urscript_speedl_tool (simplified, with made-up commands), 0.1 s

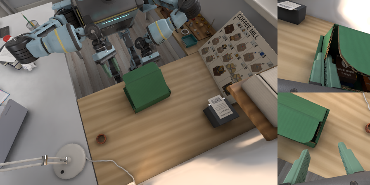R -168 623 394, 33 76 -57, -53 -35 -78, 54. L 71 722 432, 44 28 -85, -88 -4 -47, 2. Base. Camera 816, -5 91 40, 100 6 0

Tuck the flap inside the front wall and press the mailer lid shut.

right: speedl(in_tool([0.209, -0.043, 0.012, 0.97, -0.14, -1.25]), a=5)
right: rq_move(69)
left: speedl(in_tool([0.000, 0.000, 0.000, 0.00, 0.00, 0.00]), a=5)
left: rq_move(253)
set_base([0.000, 0.000, 0.00])
